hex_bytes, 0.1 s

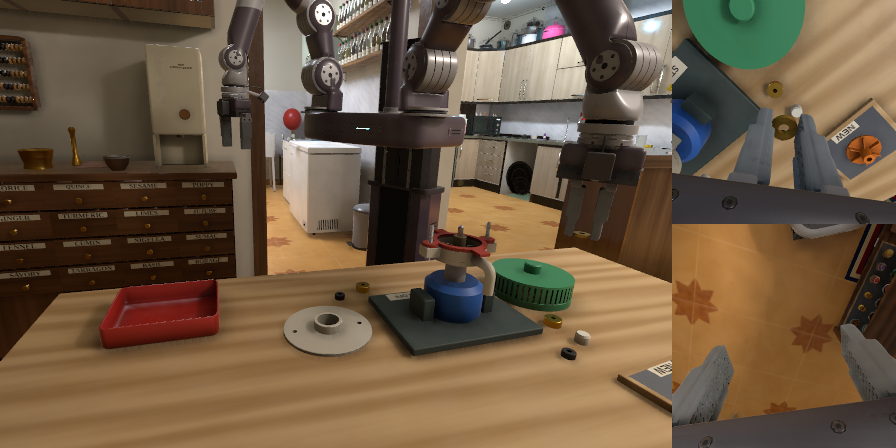R -284 78 1086, 0 100 0, 70 0 -72, 94. L 375 146 533, -1 100 1, 82 1 -57, 21. Base. Camera 305, 1 27 96, 100 -3 0

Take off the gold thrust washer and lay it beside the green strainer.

80080080080080080000083585291D800800800FFF800800800
